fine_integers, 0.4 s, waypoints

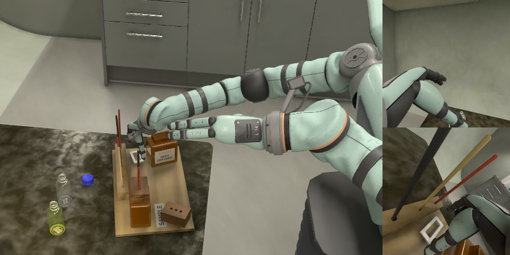R 644 -324 807, 2 1 -100, 55 -83 0, 54, tips 13 -6 104, 13 83 106, 5 36 63. L 458 245 1310, 62 -57 -54, -77 -54 -33, 81, tips 13 10 103, 18 -89 104, 3 -89 105. Camera 451 961 1843, 2 -80 -60, -100 -5 3
64426,-32366,80748,-30045,-9041,-293,5361,1279,-630,10450,1312,8339,10568,522,3642,6267,45838,24488,130980,22059,-14117,14197,8060,1271,1026,10333,1784,-8897,10428,342,-8946,10526

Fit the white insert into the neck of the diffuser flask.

64405,-32457,79953,-30041,-9048,-322,4994,1279,-330,10450,1312,8239,10568,523,3643,6278,45885,24513,130960,22065,-14122,14192,8060,1270,1025,10334,1785,-8896,10429,342,-8945,10527
